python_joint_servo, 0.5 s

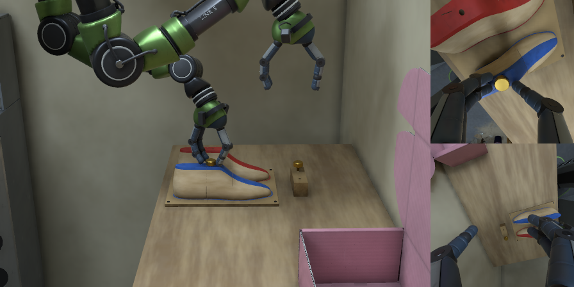R joints 7 9 113 -18 -86 -156, 542 -311 347, 0 0 -100, -81 58 0, 85, tips 0 -52 146, 12 51 147, -12 51 146. L joints -38 5 78 17 -46 153, 438 -91 110, 0 0 -100, 54 -84 0, 32, tips 0 25 145, 12 -24 147, -12 -24 147. Torso joints 842. Base. Camera -95 -1433 669, 35 87 -34, 92 -38 -2
right.servo_j([0.119, 0.158, 1.979, -0.316, -1.506, -2.721])
right.gripper.move(0.085)
right.move_thumb(0.000, -0.052, 0.146)
right.move_index(0.012, 0.051, 0.147)
right.move_middle(-0.012, 0.051, 0.146)
left.servo_j([-0.669, 0.086, 1.362, 0.302, -0.796, 2.671])
left.gripper.move(0.032)
left.move_thumb(0.000, 0.025, 0.145)
left.move_index(0.012, -0.024, 0.147)
left.move_middle(-0.012, -0.024, 0.147)
torso.move(0.842)
base.move(0.000, 0.000, 0.000)

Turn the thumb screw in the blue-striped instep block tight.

left.servo_j([-0.621, 0.121, 1.319, 0.535, -0.938, 2.243])
left.gripper.move(0.002)
left.move_thumb(0.000, -0.001, 0.135)
left.move_index(0.012, -0.003, 0.140)
left.move_middle(-0.012, -0.003, 0.140)
